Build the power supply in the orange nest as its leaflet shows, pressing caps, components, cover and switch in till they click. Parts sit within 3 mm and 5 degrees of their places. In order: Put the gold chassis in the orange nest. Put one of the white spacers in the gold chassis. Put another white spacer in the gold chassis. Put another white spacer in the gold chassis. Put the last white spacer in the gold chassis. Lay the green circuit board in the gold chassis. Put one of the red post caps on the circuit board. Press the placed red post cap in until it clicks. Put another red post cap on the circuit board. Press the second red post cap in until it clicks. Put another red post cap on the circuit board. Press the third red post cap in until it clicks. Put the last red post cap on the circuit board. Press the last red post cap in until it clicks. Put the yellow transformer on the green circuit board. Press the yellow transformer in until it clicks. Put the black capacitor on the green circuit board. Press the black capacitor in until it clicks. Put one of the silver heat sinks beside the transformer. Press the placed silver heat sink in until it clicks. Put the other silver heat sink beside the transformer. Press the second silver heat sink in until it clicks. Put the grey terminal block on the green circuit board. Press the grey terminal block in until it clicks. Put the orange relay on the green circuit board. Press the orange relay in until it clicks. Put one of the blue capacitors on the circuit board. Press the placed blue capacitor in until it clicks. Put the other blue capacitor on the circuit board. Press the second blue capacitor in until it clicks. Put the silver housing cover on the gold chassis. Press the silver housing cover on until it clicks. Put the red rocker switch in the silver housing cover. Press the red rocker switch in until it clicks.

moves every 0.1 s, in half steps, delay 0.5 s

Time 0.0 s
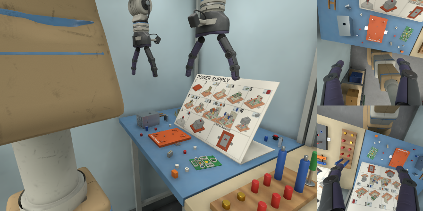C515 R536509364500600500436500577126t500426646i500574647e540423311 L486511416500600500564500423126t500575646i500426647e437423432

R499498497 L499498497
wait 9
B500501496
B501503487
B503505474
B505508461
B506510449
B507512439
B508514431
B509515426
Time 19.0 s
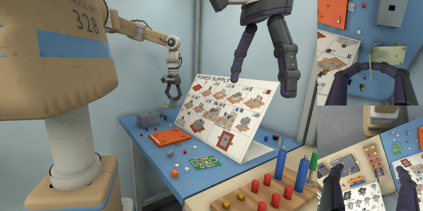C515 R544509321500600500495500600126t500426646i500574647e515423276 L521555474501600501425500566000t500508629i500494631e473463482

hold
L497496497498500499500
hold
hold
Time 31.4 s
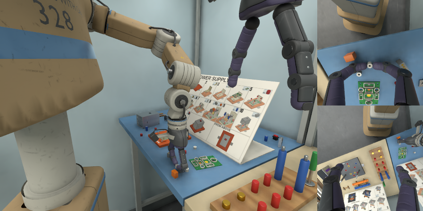C515 R537509308500600500494500600126t500426646i500574647e509423263 L515587368500600500470500595009t500513630i500487631e507485410

L497500501
Lt500495498i500506498
L498500499
hold
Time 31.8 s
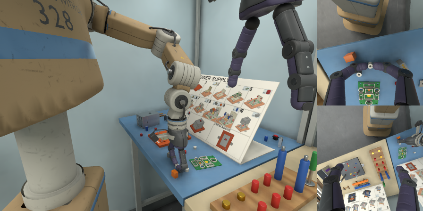C515 R537509308500600500494500600126t500426646i500574647e509423263 L515587368500600500470500595008t500513629i500489629e507485410

hold
L498492499
L497484501
L497474503
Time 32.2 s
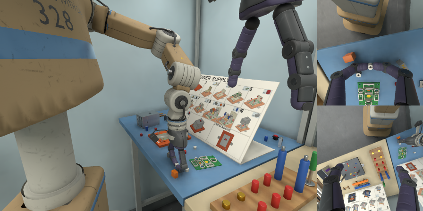C515 R537509308500600500494500600126t500426646i500574647e509423263 L515587368500600500470500595006t500512629i500489630e507486410

L498468510500498500500
L505458535500492500500
L512448564500486500500e498454562
L516450587500482500500
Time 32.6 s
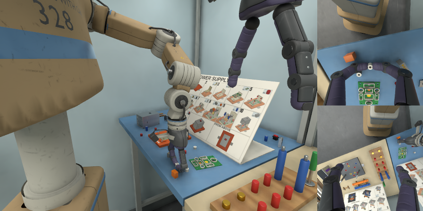C515 R537509308500600500494500600126t500426646i500574647e509423263 L515586368500600500470500595006t500512629i500489630e507485411

L517460598500476500500
L518470603500474500500i500507496
L517474605500474500500
L514478606502474501500
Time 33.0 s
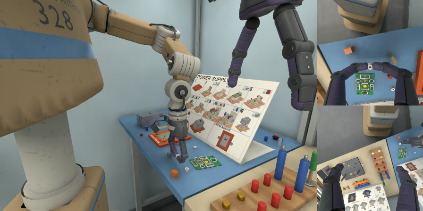C515 R537509308500600500494500600126t500426646i500574647e509423263 L516579373500600500467500594006t500512629i500489630e507482415

L514480601502474501500
L509480593500478500500
L506480585500482500500e467482543
L500496556502490501500e483490521
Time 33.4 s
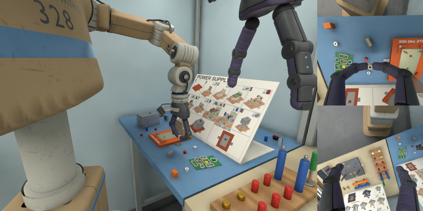C515 R537509308500600500494500600126t500426646i500574647e509423263 L520572394501600500451501587006t500512629i500489630e503473433

L498512530502494501500
L497528512
L497534501
L496532498
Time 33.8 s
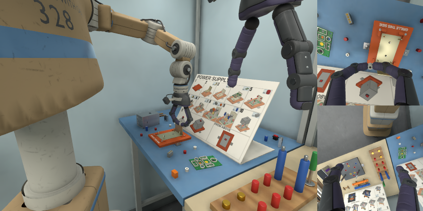C515 R537509308500600500494500600126t500426646i500574647e509423263 L523567417500600499436500577006t500512629i500489630e492468450

L496524498
hold
L499502497
hold
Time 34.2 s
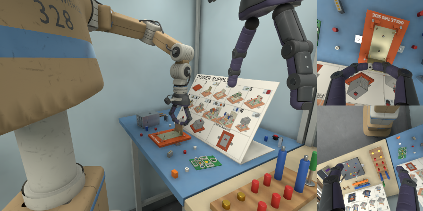C515 R537509308500600500494500600126t500426646i500574647e509423263 L523573421499600500434500575006t500512629i500489630e492471451

hold
hold
hold
L497496497
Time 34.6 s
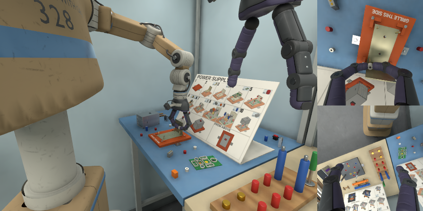C515 R537509308500600500494500600126t500426646i500574647e509423263 L523576421500600500434500575006t500512629i500489630e492473450

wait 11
L496504498
L496512498
L498512499
L498508499
L496504498
L497504497
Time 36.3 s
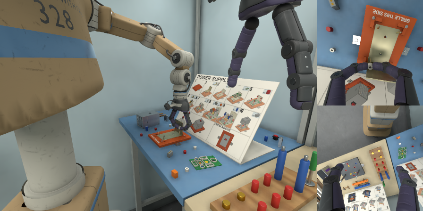C515 R537509308500600500494500600126t500426646i500574647e509423263 L523576421500600500434500575006t500512629i500489630e492473450

L499502497
L499502497
hold
hold
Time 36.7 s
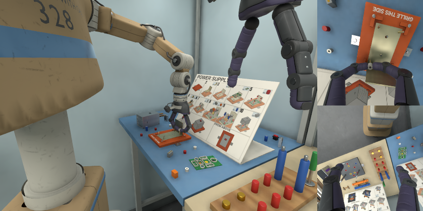C515 R537509308500600500494500600126t500426646i500574647e509423263 L523579421500600500434500575006t500512629i500489630e492475449

hold
L496504498
L496510498
L498510499
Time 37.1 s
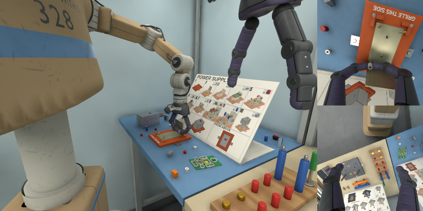C515 R537509308500600500494500600126t500426646i500574647e509423263 L523580421500600500434500575006t500512629i500489630e492476449

L499506497t500497499i500506497
L497504497t500499500i500502499
Lt500501500i500499500
Lt500503500i500496501
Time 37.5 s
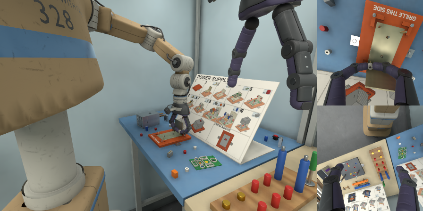C515 R537509308500600500494500600126t500426646i500574647e509423263 L523582421500600500434500575006t500512629i500489630e492477448

Lt500503499
hold
hold
Li500496502
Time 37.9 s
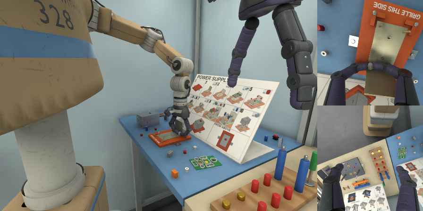C515 R537509308500600500494500600126t500426646i500574647e509423263 L523583421500600500434500575007t500513630i500490629e492477448

Lt500499500
L499496497i500495502
L499488497i500495503
L499476497
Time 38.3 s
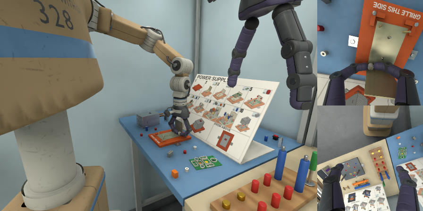C515 R537509308500600500494500600126t500426646i500574647e509423263 L523583421500600500434500575011t500516629i500488629e492478448

L498460499t500501500i500499501
L496452498t500501501
L497446497i500501499e498464510
L497448497
